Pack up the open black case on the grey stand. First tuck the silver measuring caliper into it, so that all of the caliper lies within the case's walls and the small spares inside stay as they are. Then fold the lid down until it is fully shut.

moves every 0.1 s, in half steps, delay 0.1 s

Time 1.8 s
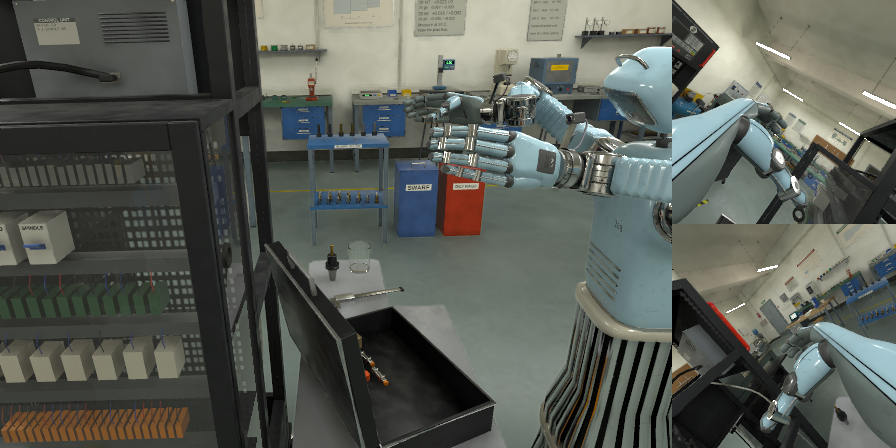C522 R553545552406522473470490595108t516523626i525655627m507655627r489656622l472656603e640543593 L545542429421510561560534572108t516477626i525345627m507345627r489344622l472344603e637547363

hold
R500504500 L500504500
R500512500e492526503 L500512500e500512500
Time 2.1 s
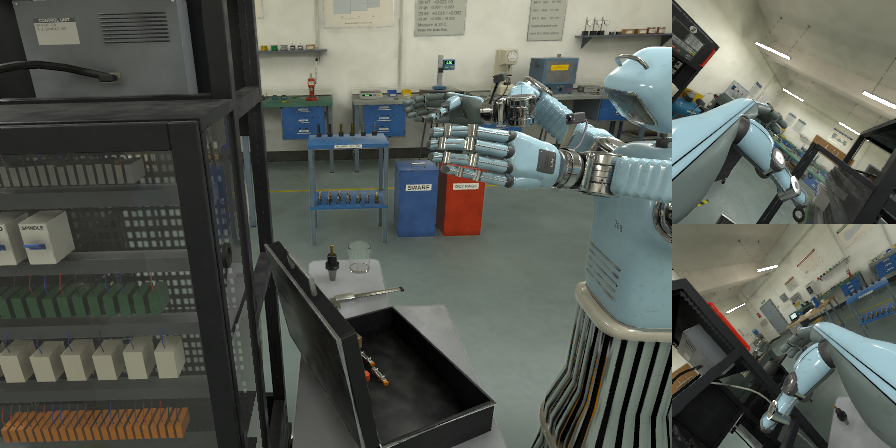C522 R553545553406522473470490595108t516523626i525655627m507655627r489656622l472656603e640542593 L545542429421510561560534572108t516477626i525345627m507345627r489344622l472344603e637547363

R500524500e486546505 L500524500e500526500
R498536500e486556505 L498536500e498538498
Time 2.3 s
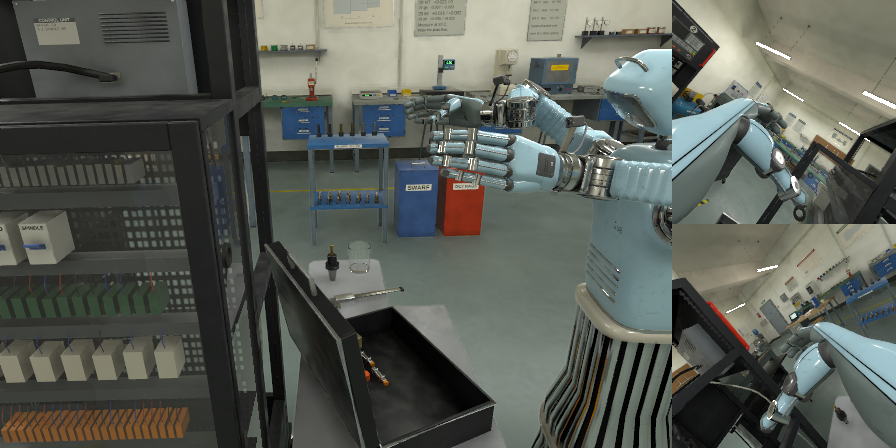C522 R553547553406522473470490595108t516523626i525655627m507655627r489656622l472656603e640545593 L545544429421510561560534572108t516477626i525345627m507345627r489344622l472344603e637548364

R498544500e486560505 L498544500e496540500
R500554500e486564505 L500554500e496542500
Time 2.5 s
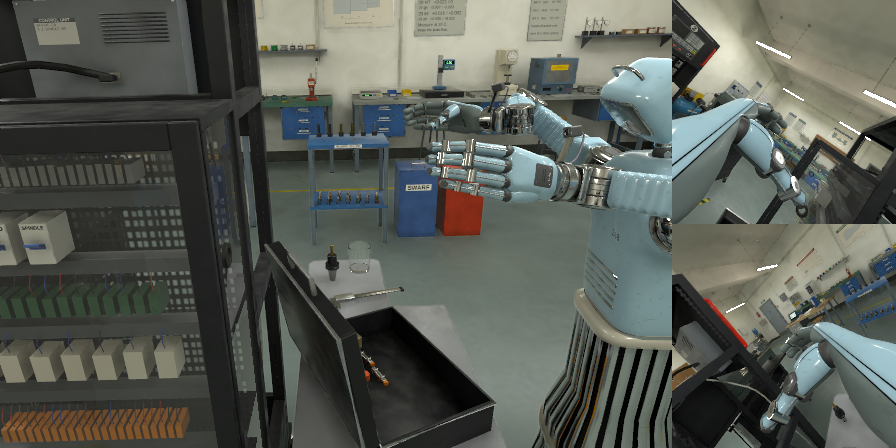C522 R553551553406522473470490595108t516523626i525655627m507655627r489656622l472656603e638551594 L545549429421510561560534572108t516477626i525345627m507345627r489344622l472344603e636552363

R500548500e488558503 L500548500e498542500
R500544500500500500500e490554503 L500544500e498544498
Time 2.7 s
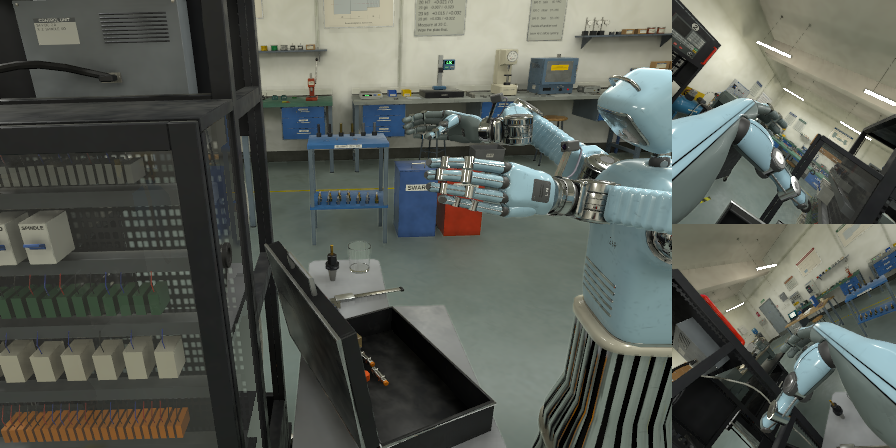C522 R553558553406522473470490595108t516523626i525655627m507655627r489656622l472656603e637558595 L545555429421510561560534572108t516477626i525345627m507345627r489344622l472344603e636557363

R500542500e490552503 L498540502e494548499
R500544500e488554503 L494546501500500498500e492552499
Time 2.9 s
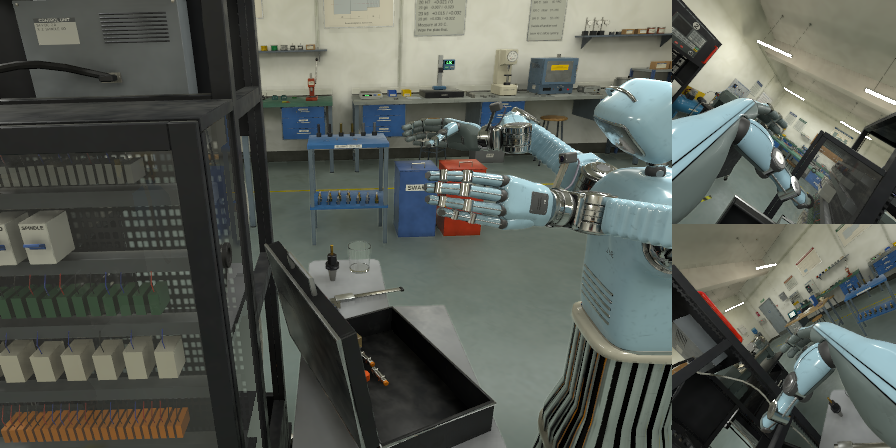C522 R553563553406522473470490595108t516523626i525655627m507655627r489656622l472656603e636564595 L545560429421510561560534572108t516477626i525345627m507345627r489344622l472344603e636562363

R498544500e488554503 L492550499e492550499
R498540498e486556503 L490550501500500498500e490546499
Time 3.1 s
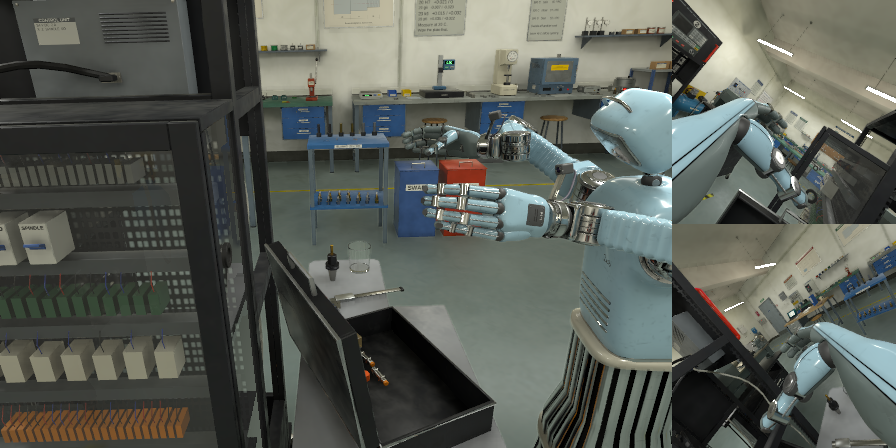C522 R553568553406522473470490595108t516523626i525655627m507655627r489656622l472656603e634570595 L544565429421511561560534572108t516477626i525345627m507345627r489344622l472344603e634568363

R500538498e474572503 L490550501500500498500e490544501
R500540496e458600502 L488554501500500496500e490544501
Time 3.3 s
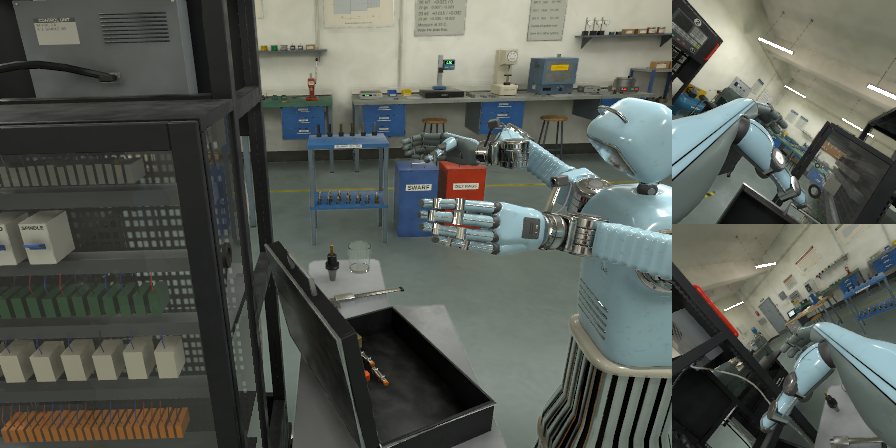C522 R553572552406522473470490595108t516523626i525655627m507655627r489656622l472656603e633576595 L543571429421512561561533572108t516477626i525345627m507345627r489344622l472344603e633573363

R498544500e448618499 L488556501500500496500e488546501
R496544504e458602498 L488554501500500496500e488544501
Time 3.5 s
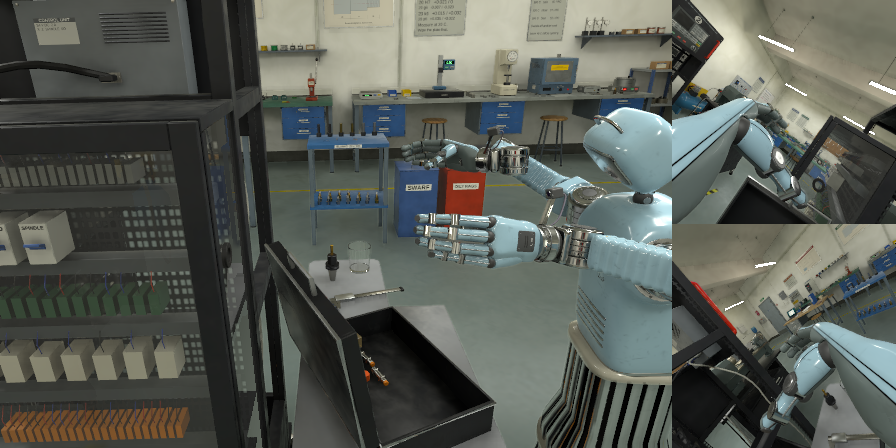C522 R553577552407523472470490595108t516523626i525655627m507655627r489656622l472656603e628587596 L541577429422513561561533572108t516477626i525345627m507345627r489344622l472344603e632578363

R494544505500500498500e476570498 L488552501e488542501
R492548501e484552500 L490548501500500498500e488542501
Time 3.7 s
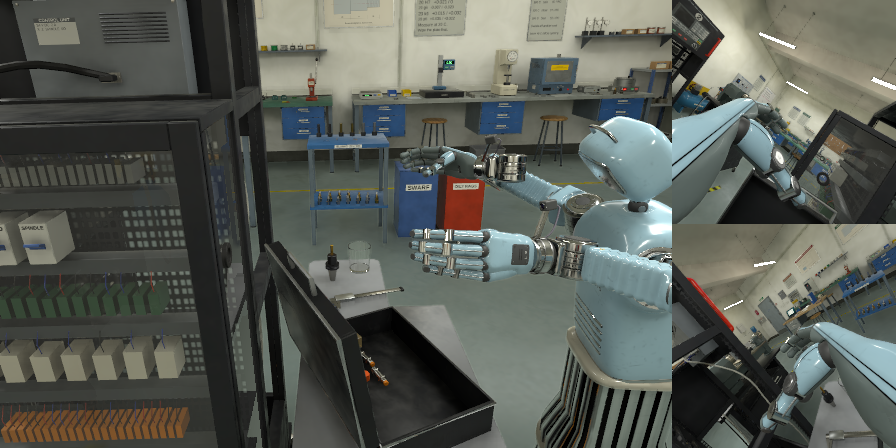C522 R552582553407523472470491595108t516523626i525655627m507655627r489656622l472656603e624599595 L540583429422514561562532572108t516477626i525345627m507345627r489344622l472344603e631583363

R490544501500500498500e486544499 L490542501500500496500e490542501
R492530501e488532499 L492530501e494534501
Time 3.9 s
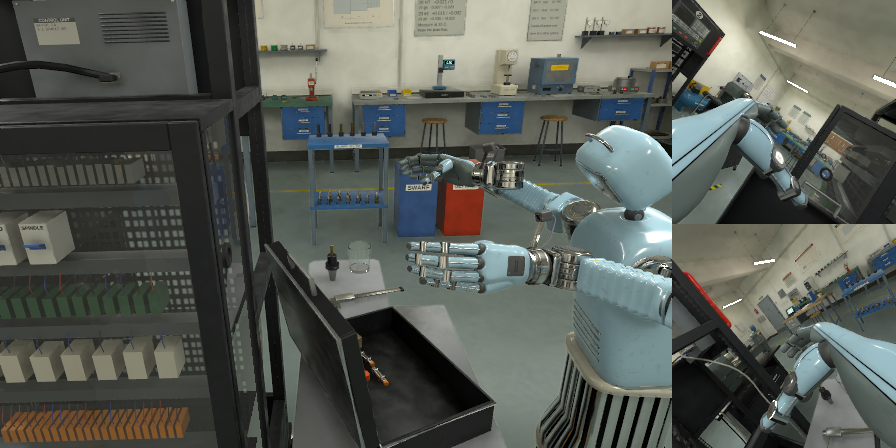C522 R551588553407524472470491595108t516523626i525655627m507655627r489656622l472656603e621607595 L538590429422516561562531572108t516477626i525345627m507345627r489344622l472344603e629590364

R496514500 L498514500e496518500
hold
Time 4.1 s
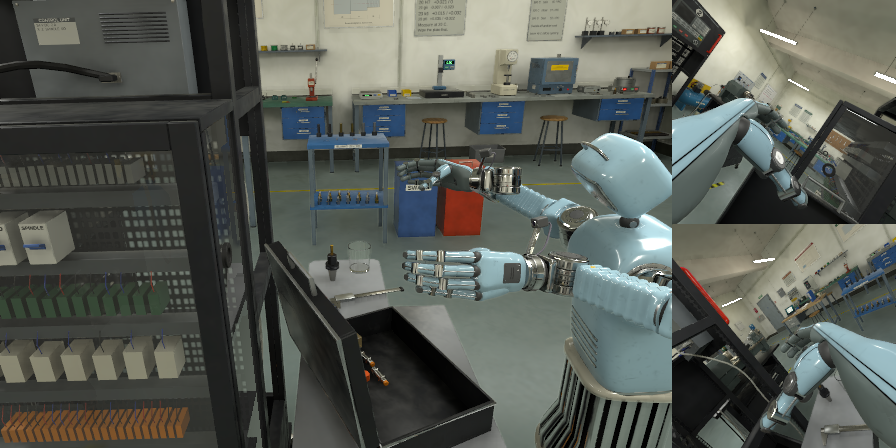C522 R550590553407524472469491595108t516523626i525655627m507655627r489656622l472656603e621609595 L538592429422516561562531572108t516477626i525345627m507345627r489344622l472344603e629592364

R502500500
hold
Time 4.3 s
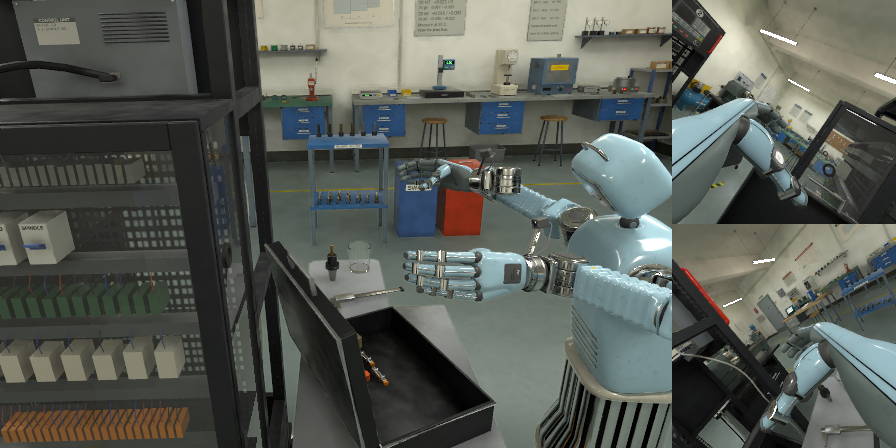C522 R550590553407524472470491595108t516523626i525655627m507655627r489656622l472656603e621609595 L538591429422516561562531572108t516477626i525345627m507345627r489344622l472344603e629592363

L498502500
Rt500503500i500496500m500497500r500497500l500498502
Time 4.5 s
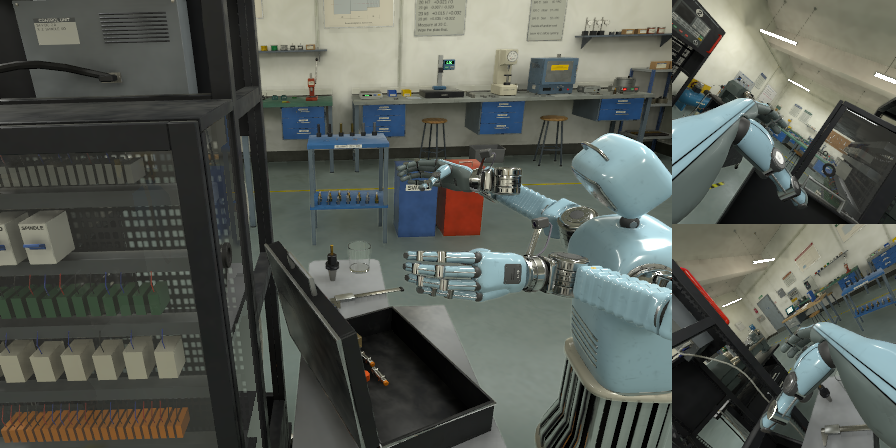C522 R550590553407524472469491595108t516523626i525655627m507655627r489656622l472656603e621609595 L538592429422516561562531572108t516477626i525345627m507345627r489344622l472344603e629592363

R496508504500500496500t500508502i500488500m500488500r500488500l500491503e508492499
R491520509501502492500t500510502i500488500m500488500r500488500l500491503e517482504
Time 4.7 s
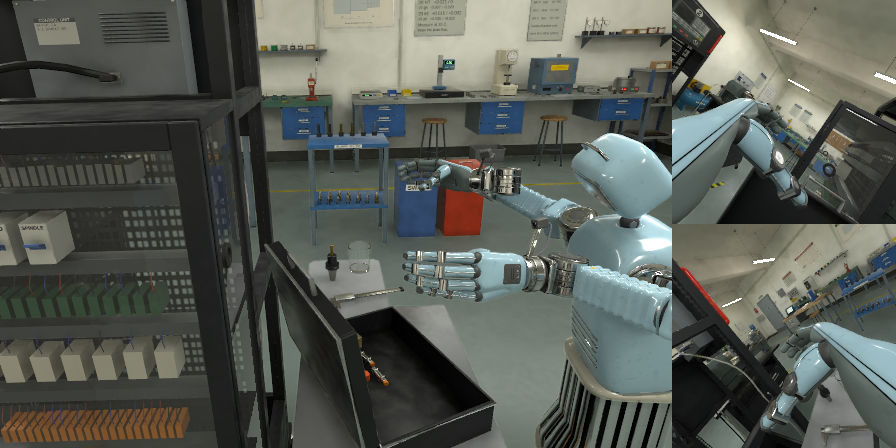C522 R550590553407525472469491595108t516525626i525653627m507653627r489654622l472655604e621609595 L538592429422516561562531572108t516477626i525345627m507345627r489344622l472344603e629592364

R482538518505502485500t500511500i500488500m500488500r500488500l500488501e527478507
R470558527506502477500t500512500i500488500m500488500r500488500l500489499e527488509
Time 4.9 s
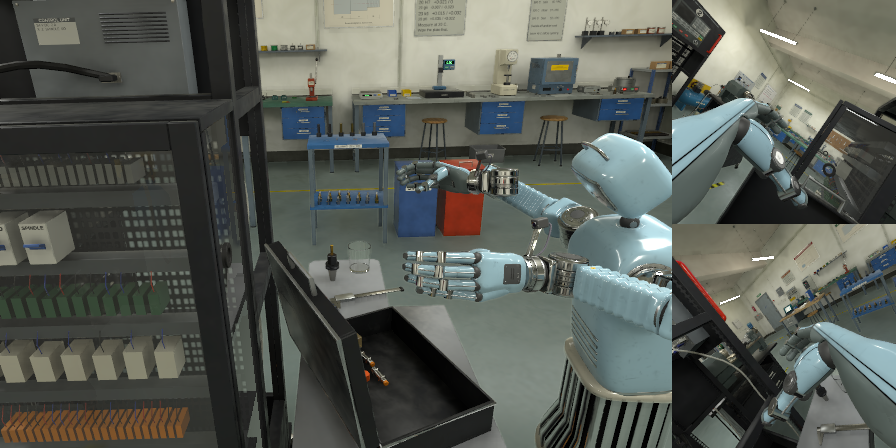C522 R548593554408529473470491595096t516531628i525644627m506644627r489644622l472646607e622607596 L538592429422516561562531572108t516477626i525345627m507345627r489344622l472344603e629592364

R463572534505502471500t500510499i500488500m500488500r500488500l500489499
R457582536507502467500i500488500m500488500r500488500l500489499
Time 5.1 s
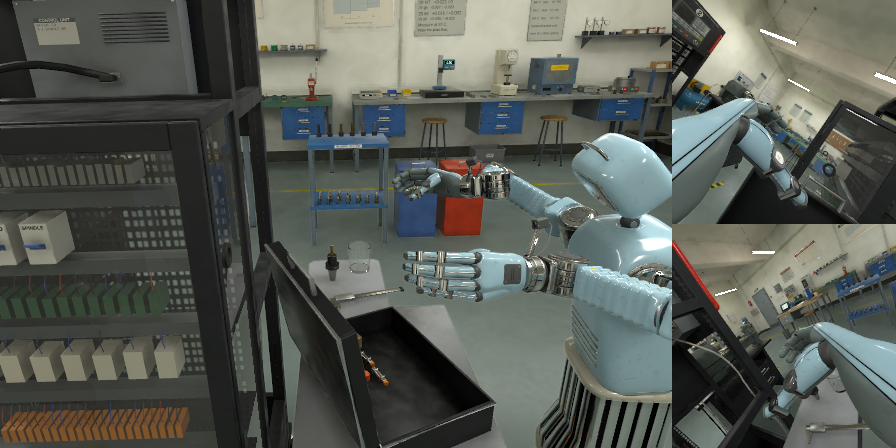C522 R545601558411538475470492595083t516536630i525636627m506637627r489637622l472638607e625606597 L538592429422516561562531572108t516477626i525345627m507345627r489344622l472344603e629592364

R457586536507502467500t500506499i500495500m500490500r500495500l500495500
R457586536507502467500t500508500i500495500m500495500r500495500l500495500
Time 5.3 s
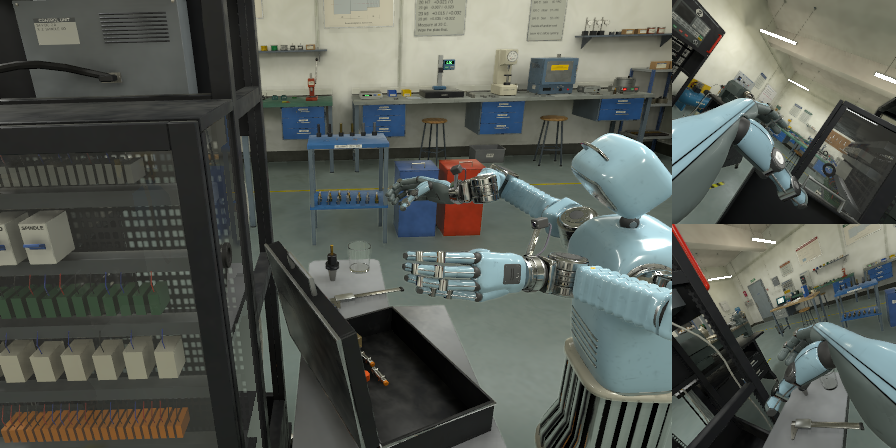C522 R539613563418552477470494595069t516543628i525628627m506628627r489629622l472631606e626609598 L538592429422516561562531572108t516477626i525345627m507345627r489344622l472344603e629592364

R455586537509502467500t500502500i500499500m500501500r500496500l500497500
R455586537509502467500t500507501i500494500m500499500
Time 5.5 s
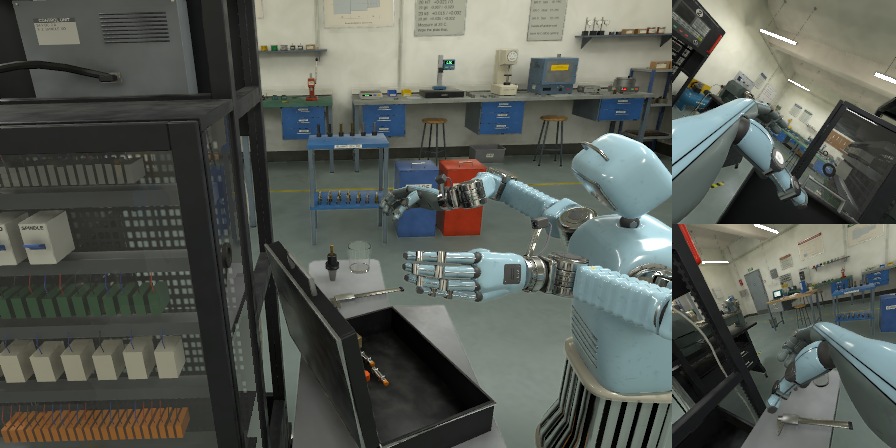C522 R534624567425563479470495595064t516546628i525627627m506626627r489627622l472629606e625611598 L538592429422516561562531572108t516477626i525345627m507345627r489344622l472344603e629592364

R455586537509504467500t500505500i500498500m500498500
R455586535509504467500
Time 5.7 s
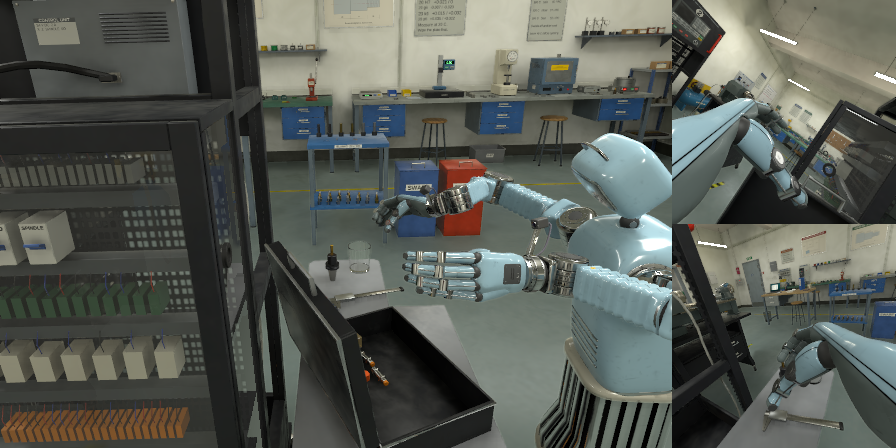C522 R531631570431570481470496595061t516548628i525624627m506627627r489626622l472628606e624613597 L538592429422516561562531572108t516477626i525345627m507345627r489344622l472344603e629592364

R455586535507502469500t500503499
R457588534507502469500t500502500i500498500m500499500
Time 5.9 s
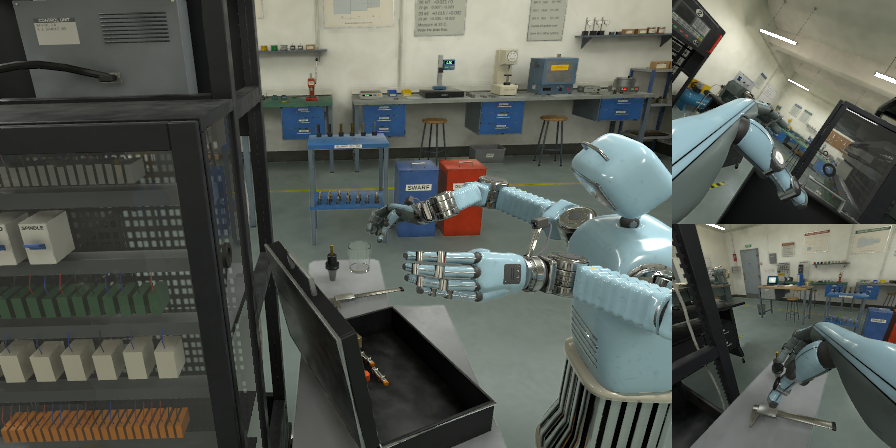C522 R526641574440579484471497596057t516551628i525624627m506625627r489625622l472628606e620616596 L538592429422516561562531572108t516477626i525345627m507345627r489344622l472344603e629592364

R459590534509504467500t500509500i500493500m500496500
R457590532509504467500t500501500i500501500m501500500
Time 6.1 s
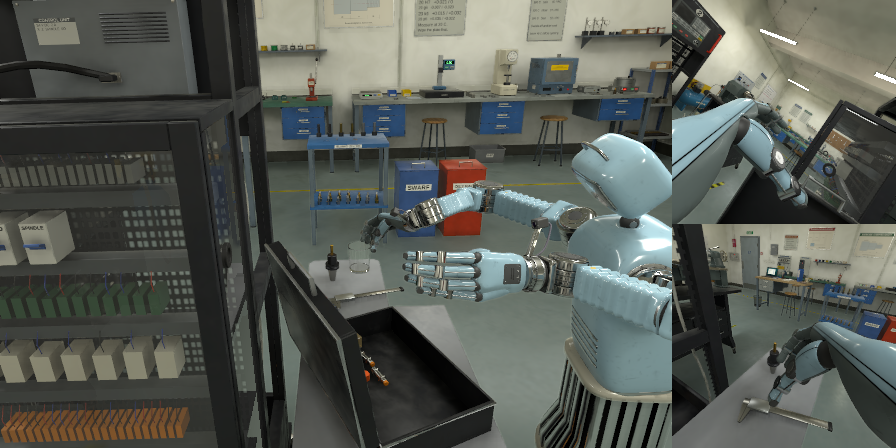C522 R522651579450586487471498596055t516553628i525623627m506624627r489625622l472628606e616619594 L538592429422516561562531572108t516477626i525345627m507345627r489344622l472344603e629592364

R457592530509502467500i500502500m500501500 L500500500
R459592528509502469500
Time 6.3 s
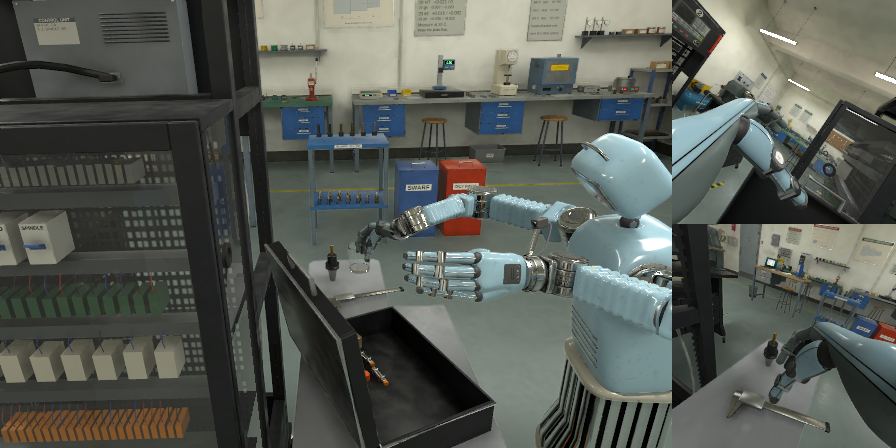C522 R518662582462592490472499596050t516556628i525622627m507623627r489625622l472628606e611622591 L538592429422516561562531572108t516477626i525345627m507345627r489344622l472344603e629592364

R462594526509502469500
R466596523509502467500
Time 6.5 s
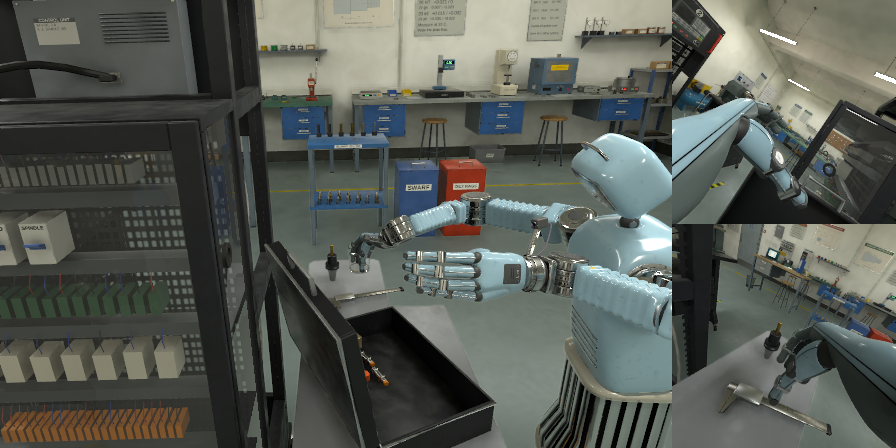C522 R514672586474596493473499596054t516554628i525624627m506624627r489625622l472628606e606625586 L538592429422516561562531572108t516477626i525345627m507345627r489344622l472344603e629592364

R470592519509502469500
R475584512507502473500
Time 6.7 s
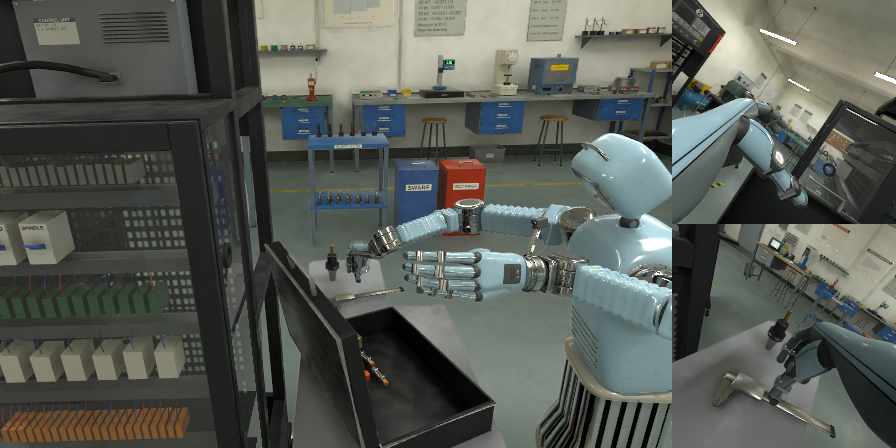C522 R511683589487599496473500596054t516554628i525624627m506624627r489625622l472628606e600629580 L538592429422516561562531572108t516477626i525345627m507345627r489344622l472344603e629592364

R483564508506502481500
R490542503505502487500
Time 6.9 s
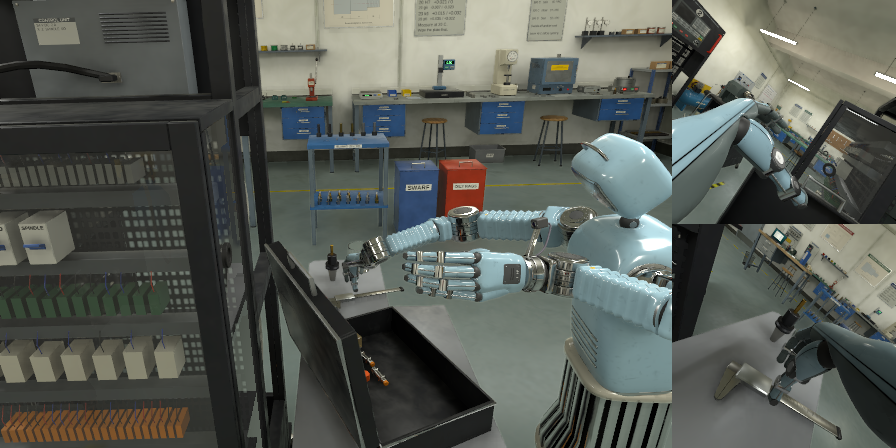C522 R509692590496600499474501597054t516554628i525624627m506624627r489625622l472628606e595633573 L538592429422516561562531572108t516477626i525345627m507345627r489344622l472344603e629592364

R496520500
hold
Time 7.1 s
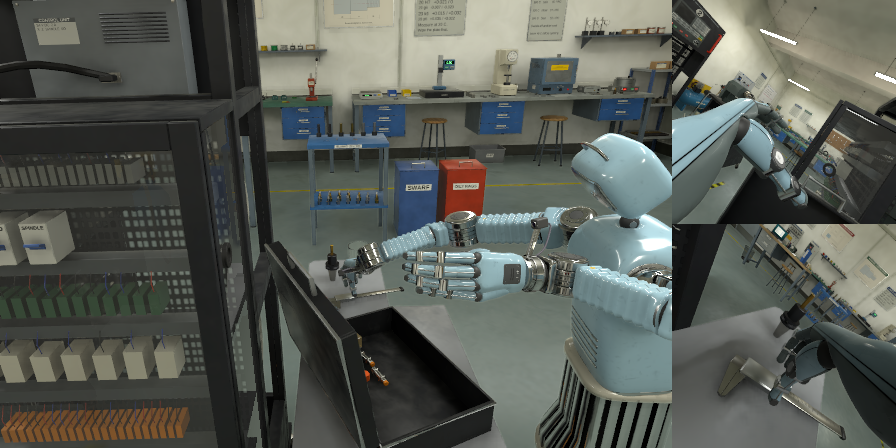C522 R508696591501600500475500597054t516554628i525624627m506624627r489625622l472628606e592635568 L538592429422516561562531572108t516477626i525345627m507345627r489344622l472344603e629592364

R502500500
hold
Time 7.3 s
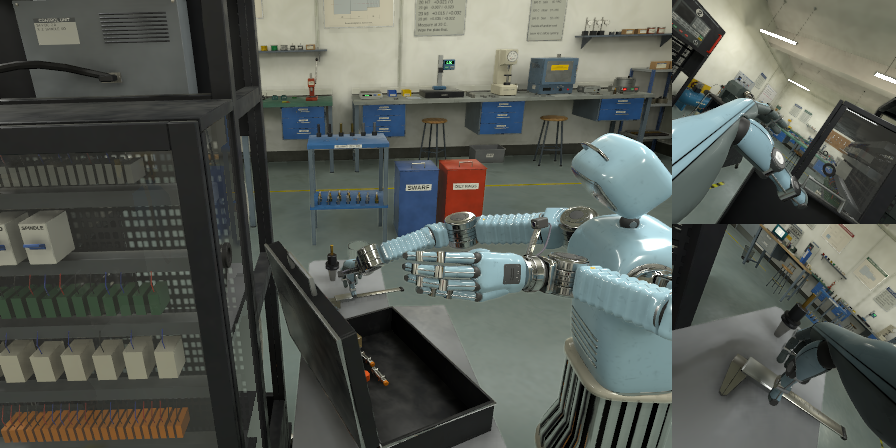C522 R508696591500600500475500597054t516554628i525624627m506624627r489625622l472628606e591635567 L538592429422516561562531572108t516477626i525345627m507345627r489344622l472344603e629592364

hold
R498504500
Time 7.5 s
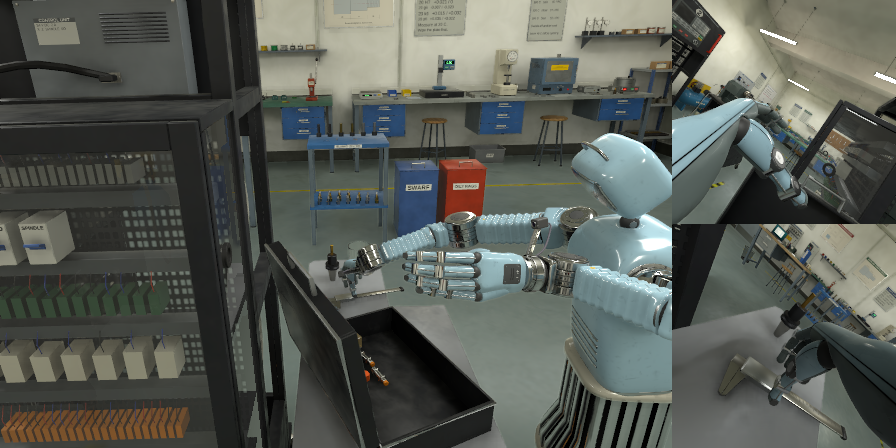C522 R508696591500600500475500597054t516554628i525624627m506624627r489625622l472628606e591635567 L538592429422516561562531572108t516477626i525345627m507345627r489344622l472344603e629592364

R498508500
R500510500
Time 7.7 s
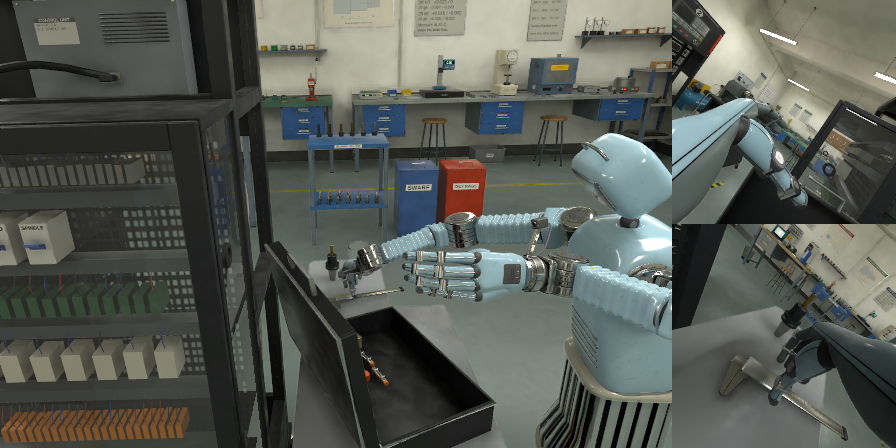C522 R508697591500600500475500597054t516554628i525624627m506624627r489625622l472628606e591636567 L538592429422516561562531572108t516477626i525345627m507345627r489344622l472344603e629592364

R500510502
R500510502
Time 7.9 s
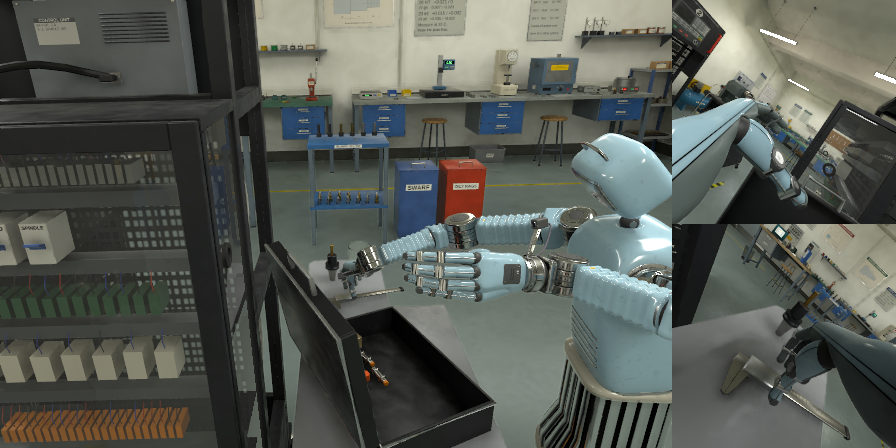C522 R508698591500600500475500597054t516554628i525624627m506624627r489625622l472628606e591636567 L538592429422516561562531572108t516477626i525345627m507345627r489344622l472344603e629592364

R498508502
R498508502
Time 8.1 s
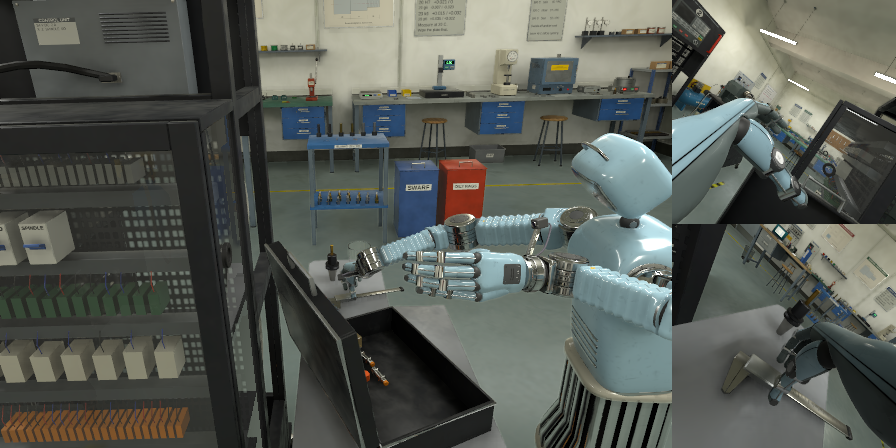C522 R508699591500600500475500597054t516554628i525624627m506624627r489625622l472628606e591637566 L538592429422516561562531572108t516477626i525345627m507345627r489344622l472344603e629592364

R500510500
R502512498
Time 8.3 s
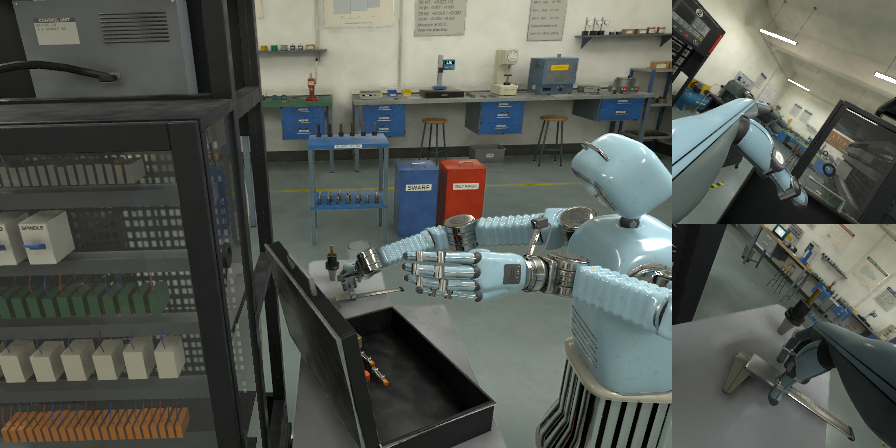C522 R507700591500600500475500597054t516554628i525624627m506624627r489625622l472628606e591637566 L538592429422516561562531572108t516477626i525345627m507345627r489344622l472344603e629592364

R500510500
R500508500
